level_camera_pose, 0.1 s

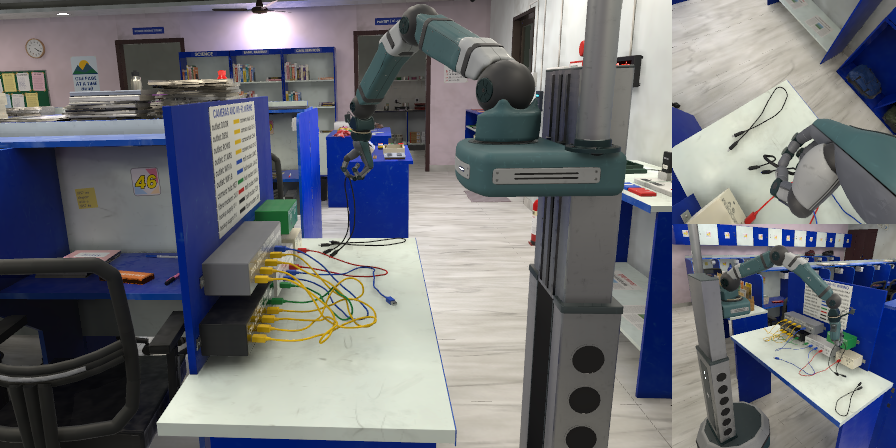R 27 287 1742, -66 75 4, 74 64 21, 0, tips 18 39 107, 20 52 108, 6 45 63. Base. Camera 546, -1 24 97, 100 3 0
R507572685434575504574564521000t500500500i500500500m500500500 B500500500

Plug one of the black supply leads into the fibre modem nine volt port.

R514578685435575507575564518000t501507496i500494496
